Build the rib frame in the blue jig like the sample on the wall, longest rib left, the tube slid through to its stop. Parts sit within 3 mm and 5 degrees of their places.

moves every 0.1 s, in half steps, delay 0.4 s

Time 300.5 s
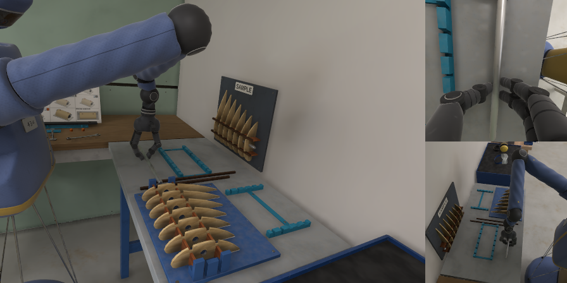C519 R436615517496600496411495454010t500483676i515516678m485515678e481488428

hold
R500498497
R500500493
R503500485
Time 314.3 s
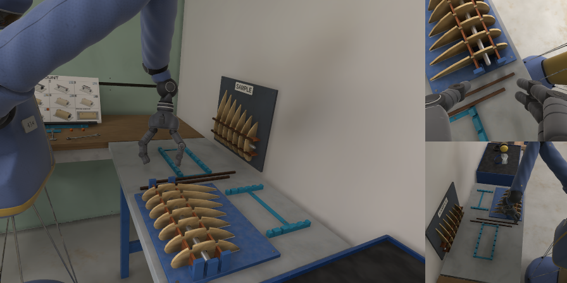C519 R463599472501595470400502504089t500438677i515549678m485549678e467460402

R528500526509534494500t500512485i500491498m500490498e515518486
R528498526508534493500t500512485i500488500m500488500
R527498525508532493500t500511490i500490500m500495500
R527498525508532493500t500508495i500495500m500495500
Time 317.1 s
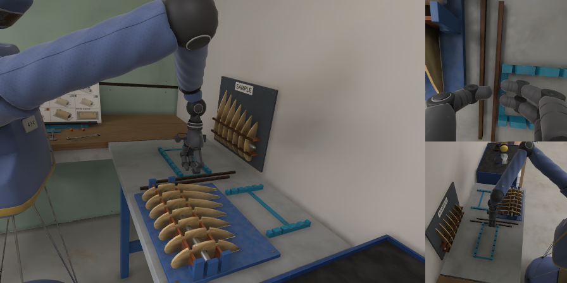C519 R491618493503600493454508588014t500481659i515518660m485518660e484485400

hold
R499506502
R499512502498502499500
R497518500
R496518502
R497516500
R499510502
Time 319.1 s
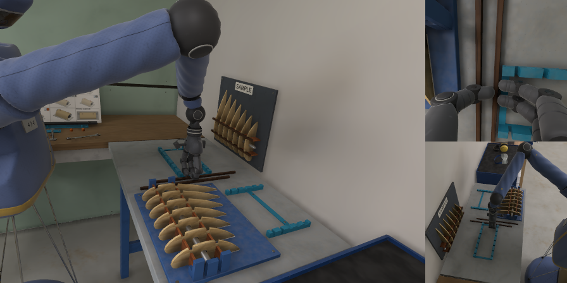C519 R491624493503600492455508589004t500486659i515513660m485513660e486489401

Rt500509494i500493495m500493496
R497494500
R497480500t500510494i500492496m500493497e495488496
R496462502e489478494
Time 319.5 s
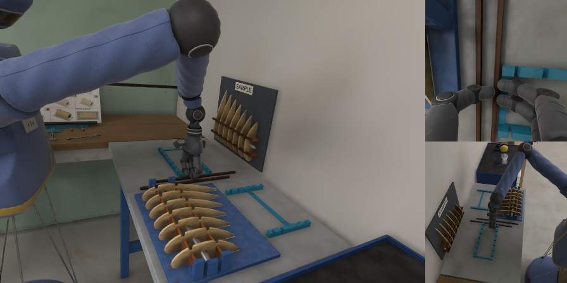C519 R491624493503600492455508589003t500486659i515512661m485512660e486489401

R496438502e484466488
R497422500e479460485
R497416498500498500500e477456481
R497424490500494500500e479462477
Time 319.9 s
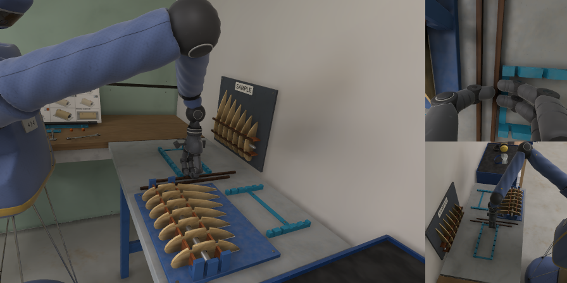C519 R491623493503600492455508589003t500486659i515512660m485512659e485488401

R496442472500484500500e481466461
R494462451500474500500e483474445
R491480428500464500500e486482428
R491490414500456500500e487488413
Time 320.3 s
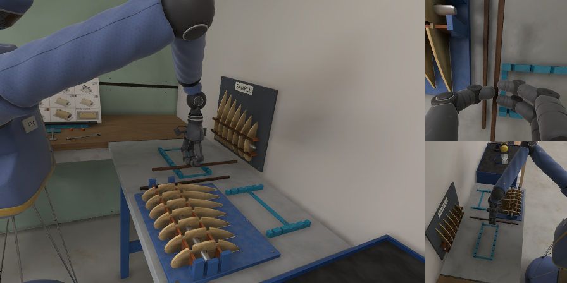C519 R491609493504600493454508589003t500487659i515512661m485512660e481479398

R491498401500450500500e485494399
R490500396500446500500e479498390
R487498393500446500500e475500385
R488496392500446500500e471504381
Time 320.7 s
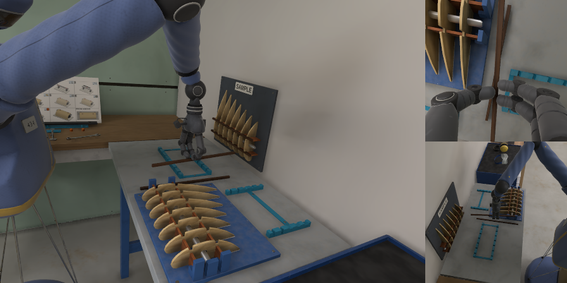C519 R490600483505600494440508579003t500487659i515512661m485512660e476472386

R488496392500446500500e466510378
R490498393500446500500e463518378
R490498393500444500500i500491495e457522376
R490498393500444500500e453528376
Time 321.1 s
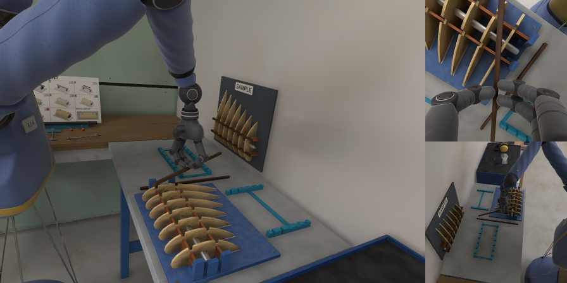C519 R489600462507600497415507552003t500487659i515512661m485512660e472471364

R490498393500446500500e447534376
R488498394500446500500e443540381
R491496401498448499500
R491498411498452499500
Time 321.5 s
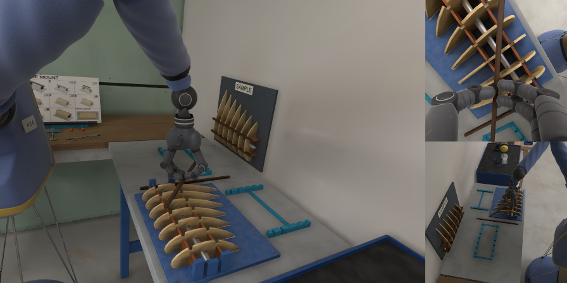C519 R487600439508600501401507514003t500487659i515512661m485512660e463473338

R493504428499462502500e463560418
R495512446499472502500e480568436
R498518469497484500500e496552465
R498518489
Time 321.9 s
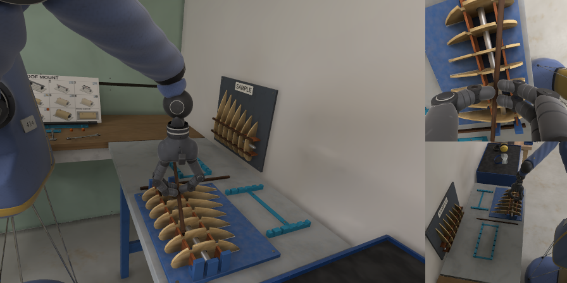C519 R485600416507600505403508476003t500487659i515512661m485512660e451481312

R497510500498498499500
hold
R497498500
hold
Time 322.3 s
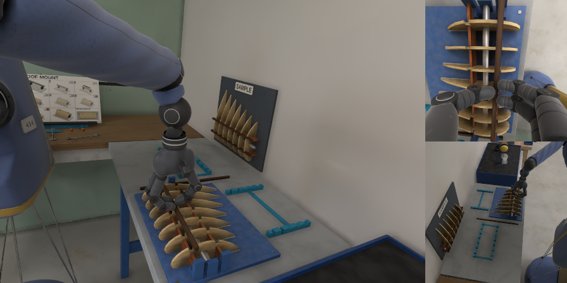C519 R484603404505600507411507455003t500487659i515512661m485512660e446493299

hold
hold
hold
hold
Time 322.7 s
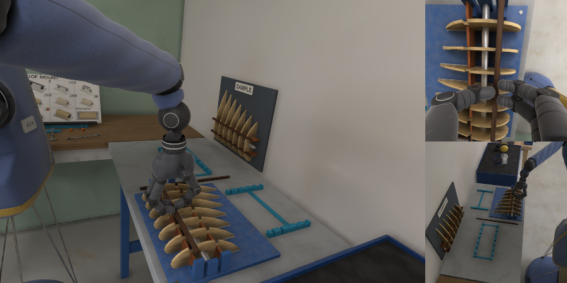C519 R484604404505600506411507455003t500487659i515512661m485512660e446494299

R496504502
R498510503
R500512500
R500508497
R498506496
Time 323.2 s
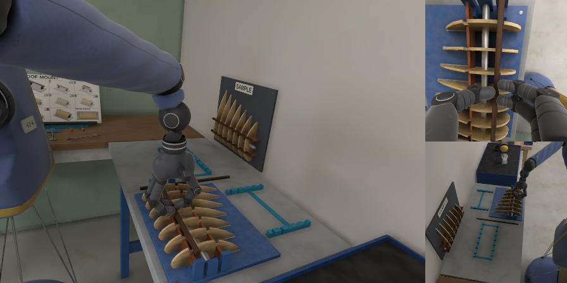C519 R484605404505600506411507455003t500487659i515512661m485512660e446494299

R498504499498500499500
R499504502496500499500
R499504502496500499500
R498506503497500498500
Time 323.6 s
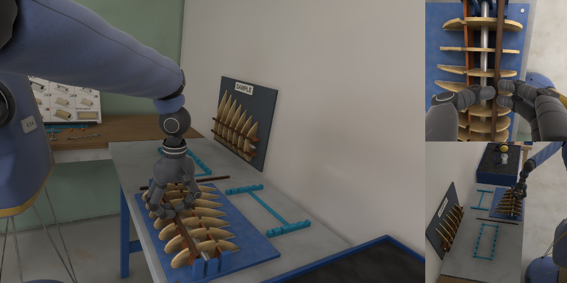C519 R485607403505600506411507455003t500487659i515512661m485512660e447495299

R496508502
R496508502
R496506502
hold
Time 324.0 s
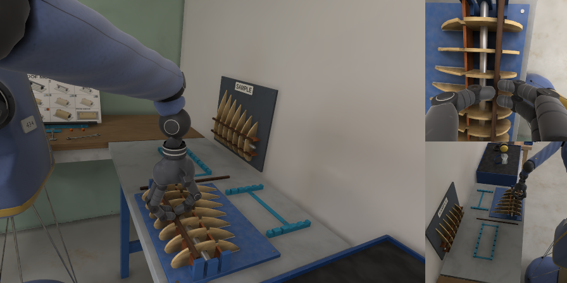C519 R485609403505600504411507455003t500487659i515512661m485512660e449494300

R499498502
hold
hold
Rt500507496i500493496m500495498
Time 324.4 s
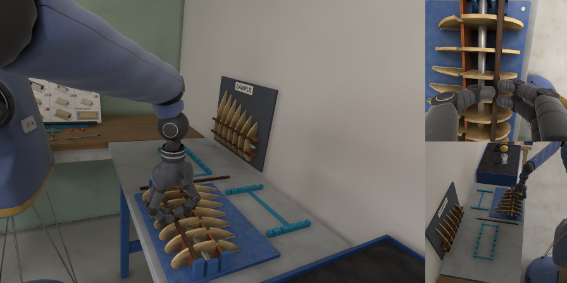C519 R485611403506600503411507454003t500487659i515512661m485512660e449495301

Rt500503498i500497498m500498499
Rt500499500i500501500m500501500
Rt500498500i500502500m500502500
Rt500496500i500504500m500504500
Rt500494500i500506500m500505500
Rt500496500
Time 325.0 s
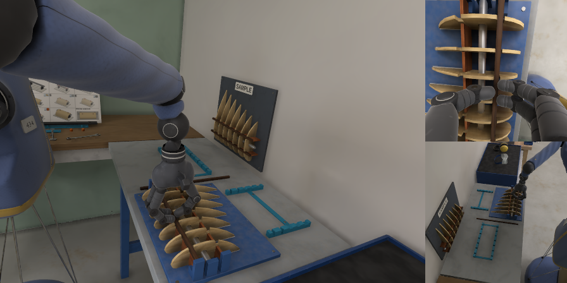C519 R485611403506600503411507454003t500487659i515512661m485512660e450495301

hold
hold
hold
R496494502
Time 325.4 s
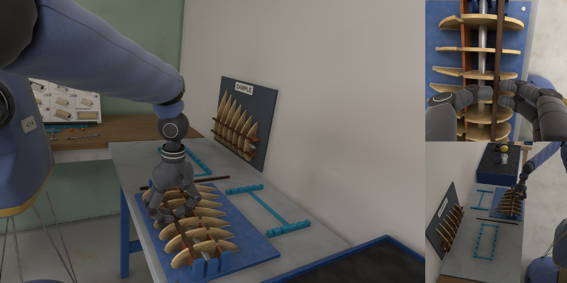C519 R485611403506600503411507455009t500483659i515515660m485515660e450495301

R496476502e491490498
R498458503
R497446510500504500500
R499448522500510500500
R503462540497520500500
R505482561497532500500e535464561
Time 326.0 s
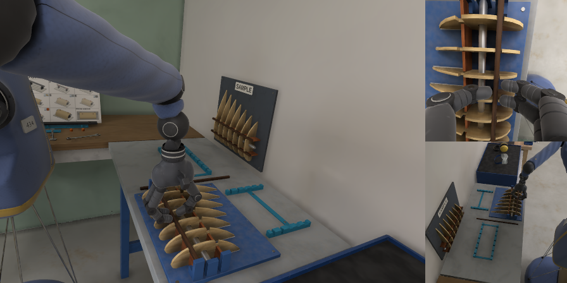C519 R485609403506600503411507455014t500481659i515518661m485517660e449494301

R508494583500544500500e547462582
R509496599501552498500e553464594
R509496606501556498500e556468609
R508498608500558500500e555476610
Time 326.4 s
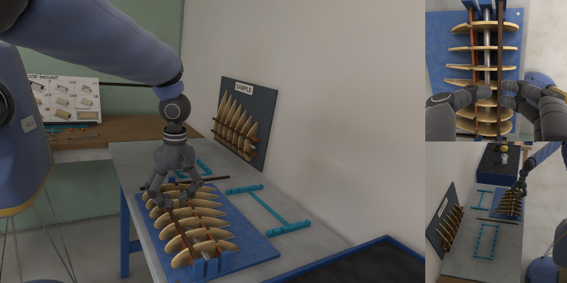C519 R485600408507600503408507461014t500481659i515518661m485517660e449488305

R510498612501560498500e552484611
R511498610501560498500e548488610
R509498609501560498500e544492609
R509496609501560498500e539498608
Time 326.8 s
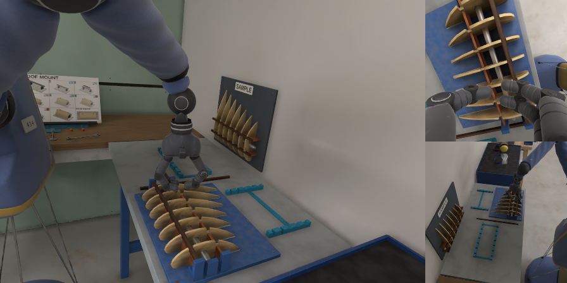C519 R487600426507600499400507496014t500481659i515518661m485517660e460479326

R509498609501560498500e536504609
R509498609502558501500e532508605
R509498606503556500500
R508498598501552498500
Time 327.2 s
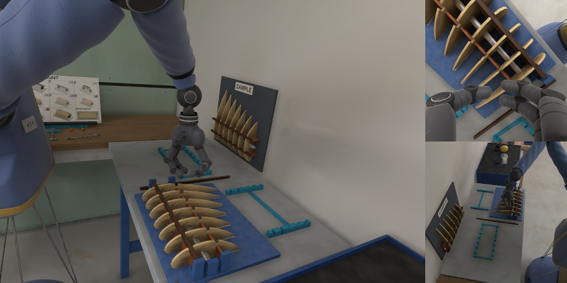C519 R490600449507600496408508538014t500481659i515518661m485517660e470475351

R507506582501544498500
R507516565501536498500
R505538536501524498500e520530540
R503554517e521536523
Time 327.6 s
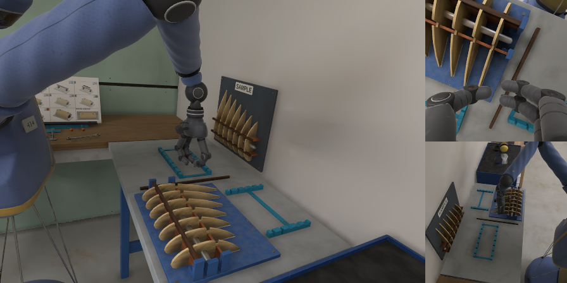C519 R492600469505600494428508569014t500481659i515518661m485517660e477475375

R500564503500502500500e522542511
R500562497e521542505
R500548497e518534503
R498530499501500498500e512522501
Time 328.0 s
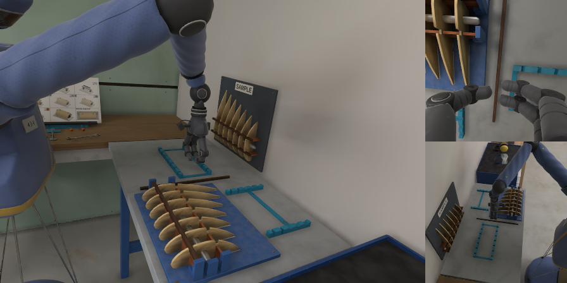C519 R494604485503600492453508588014t500481659i515518661m485517660e481479389

R497514500
hold
hold
hold
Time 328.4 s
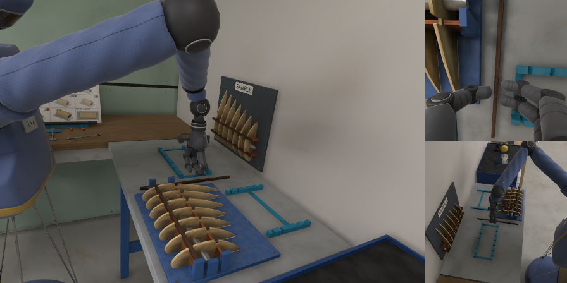C519 R495617485503600492454508589014t500481659i515518661m485517660e485487392

hold
R497504500
R497510500
R497516500
R497518500
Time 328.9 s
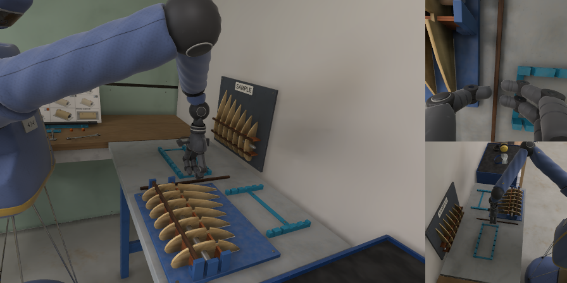C519 R495619485503600493454508589014t500481659i515518661m485517660e485488392

R497516500
R497512500
hold
hold
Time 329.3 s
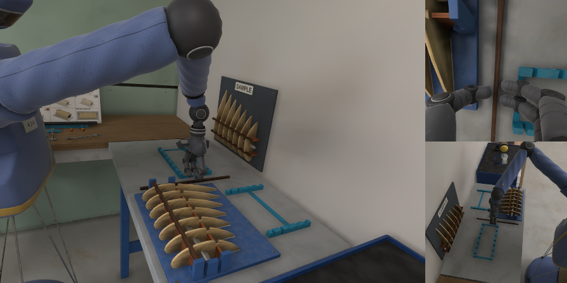C519 R495622485503600493454508589014t500481659i515518661m485517660e486489392

hold
Rt500506500i500495500m500496500
Rt500507500m500495500
Ri500494499m500495500
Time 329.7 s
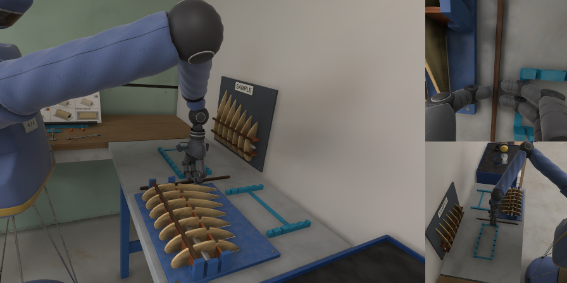C519 R495624485503600493454508589014t500481659i515518661m485517660e487491392

Rt500505499i500494499m500495500
Ri500495500m500495500
Rt500500498i500499499m500499499
Rt500504496i500496497m500496497
Rt500508494i500494496m500494496
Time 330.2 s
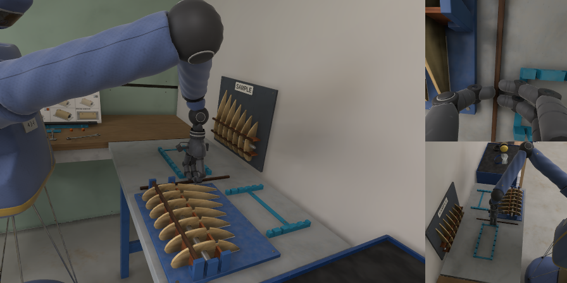C519 R495624485503600493454508589003t500487659i515513660m485513660e487491392

R499496502t500509494i500493496m500493496
R499480502t500510494i500492496m500492496
R497462500
R496438502e484466491
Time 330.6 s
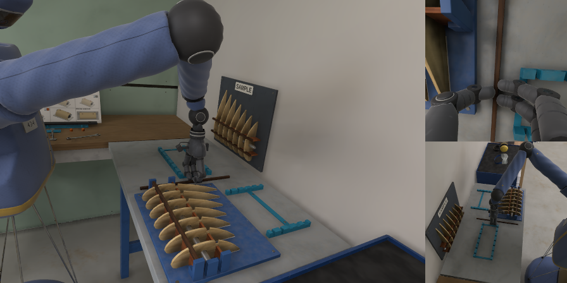C519 R495624485503600493454508589003t500487659i515512660m485512660e487491392

R496422502e478456489
R498414499500502500500e476456485
R499424492499508502500e481466479
R501444471499520502500e486478465
